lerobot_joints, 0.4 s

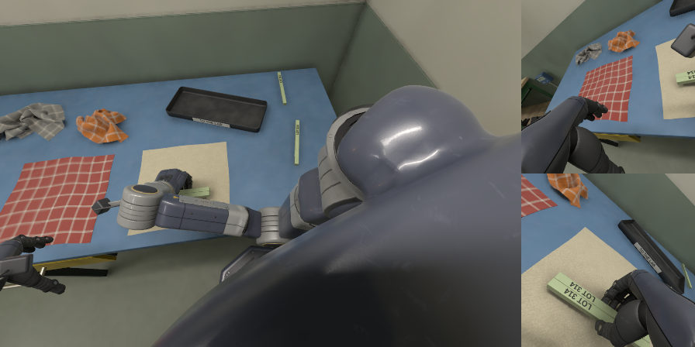R joints -47 22 -2 96 -37 -106 66, 419 10 895, 0 1 -100, 85 -52 0, 22, tips 15 26 124, 22 63 126, 4 63 125, -12 63 121, -28 60 109. L joints 85 41 -71 132 41 -97 19, 383 280 999, 0 0 -100, -100 0 0, 96, tips 15 12 123, 21 -106 124, 4 -106 125, -13 -107 122, -28 -104 102. Torso joints 610. Base. Head -40 62. Camera 82 -40 1452, 36 -30 -88, -64 -77 0
{"right_j1.pos": -47.3, "right_j2.pos": 21.9, "right_j3.pos": -1.7, "right_j4.pos": 95.9, "right_j5.pos": -37.3, "right_j6.pos": -106.0, "right_j7.pos": 66.1, "right_grip.pos": 23, "right_thumb_x.pos": 15.5, "right_thumb_y.pos": 26.1, "right_thumb_z.pos": 124.2, "right_index_x.pos": 21.5, "right_index_y.pos": 63.5, "right_index_z.pos": 125.7, "right_middle_x.pos": 4.1, "right_middle_y.pos": 63.4, "right_middle_z.pos": 124.6, "right_ring_x.pos": -12.1, "right_ring_y.pos": 63.0, "right_ring_z.pos": 120.9, "right_little_x.pos": -27.8, "right_little_y.pos": 59.7, "right_little_z.pos": 109.3, "left_j1.pos": 84.8, "left_j2.pos": 41.3, "left_j3.pos": -71.4, "left_j4.pos": 132.0, "left_j5.pos": 41.0, "left_j6.pos": -96.9, "left_j7.pos": 19.3, "left_grip.pos": 100, "left_thumb_x.pos": 15.0, "left_thumb_y.pos": 12.0, "left_thumb_z.pos": 123.1, "left_index_x.pos": 21.1, "left_index_y.pos": -105.7, "left_index_z.pos": 124.2, "left_middle_x.pos": 4.0, "left_middle_y.pos": -106.2, "left_middle_z.pos": 125.3, "left_ring_x.pos": -12.5, "left_ring_y.pos": -106.9, "left_ring_z.pos": 121.5, "left_little_x.pos": -28.2, "left_little_y.pos": -104.4, "left_little_z.pos": 102.2, "t1.pos": 610.2, "forward.pos": 0.0, "left.pos": 0.0, "turn_left.pos": 0.0, "pan.pos": -40.0, "tilt.pos": 62.0}

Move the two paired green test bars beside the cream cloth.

{"right_j1.pos": -47.3, "right_j2.pos": 21.2, "right_j3.pos": -1.7, "right_j4.pos": 95.6, "right_j5.pos": -37.1, "right_j6.pos": -105.1, "right_j7.pos": 66.7, "right_grip.pos": 8, "right_thumb_x.pos": 16.5, "right_thumb_y.pos": 54.1, "right_thumb_z.pos": 114.2, "right_index_x.pos": 20.6, "right_index_y.pos": 47.4, "right_index_z.pos": 120.4, "right_middle_x.pos": 4.0, "right_middle_y.pos": 56.6, "right_middle_z.pos": 121.9, "right_ring_x.pos": -11.7, "right_ring_y.pos": 59.1, "right_ring_z.pos": 120.1, "right_little_x.pos": -27.7, "right_little_y.pos": 59.7, "right_little_z.pos": 109.3, "left_j1.pos": 84.8, "left_j2.pos": 41.3, "left_j3.pos": -71.5, "left_j4.pos": 132.0, "left_j5.pos": 41.0, "left_j6.pos": -96.8, "left_j7.pos": 19.3, "left_grip.pos": 100, "left_thumb_x.pos": 15.0, "left_thumb_y.pos": 12.0, "left_thumb_z.pos": 123.1, "left_index_x.pos": 21.1, "left_index_y.pos": -105.7, "left_index_z.pos": 124.2, "left_middle_x.pos": 4.0, "left_middle_y.pos": -106.2, "left_middle_z.pos": 125.3, "left_ring_x.pos": -12.5, "left_ring_y.pos": -106.9, "left_ring_z.pos": 121.5, "left_little_x.pos": -28.2, "left_little_y.pos": -104.4, "left_little_z.pos": 102.2, "t1.pos": 610.3, "forward.pos": -0.1, "left.pos": 0.1, "turn_left.pos": 0.0, "pan.pos": -40.0, "tilt.pos": 62.0}
